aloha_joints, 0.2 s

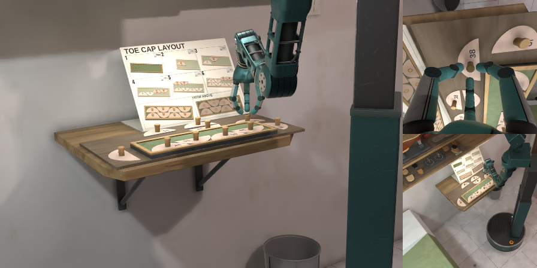R joints 56 13 103 -12 -78 -163, 300 -369 54, 0 0 -100, -26 97 0, 29, tips 0 -23 153, 20 11 152, -20 11 152. Torso joints 770. Base. Camera -154 1396 459, 32 -91 -26, -95 -32 -3
[0.979, 0.229, 1.803, -0.217, -1.365, -2.839, 0.20, 0.000, -0.023, 0.153, 0.020, 0.011, 0.152, -0.020, 0.011, 0.152, 0.770, 0.000, 0.000, 0.000]

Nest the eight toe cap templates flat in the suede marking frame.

[0.979, 0.225, 1.797, -0.217, -1.354, -2.837, 0.20, 0.000, -0.023, 0.153, 0.020, 0.011, 0.152, -0.020, 0.012, 0.152, 0.770, 0.000, 0.000, 0.000]
